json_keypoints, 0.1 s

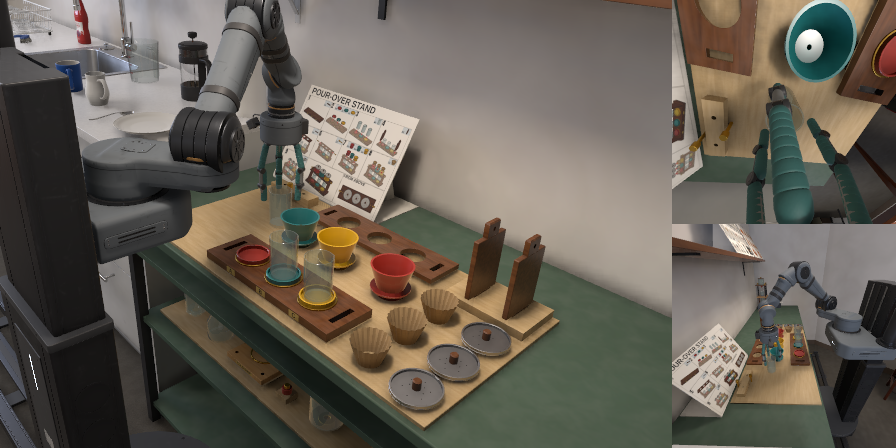R 496 101 881, -1 0 -100, -56 -83 0, 80. Base. Camera -358 -974 1500, 62 63 -46, 73 -68 5
{"arm": {"points": [497.1, 100.7, 1001.0, 524.3, 142.2, 880.9, 468.4, 59.6, 881.0]}, "base": [0.0, 0.0, 0.000]}

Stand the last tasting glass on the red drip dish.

{"arm": {"points": [496.3, 100.1, 988.5, 515.7, 129.6, 868.7, 476.6, 71.9, 868.4]}, "base": [0.0, 0.1, 0.000]}
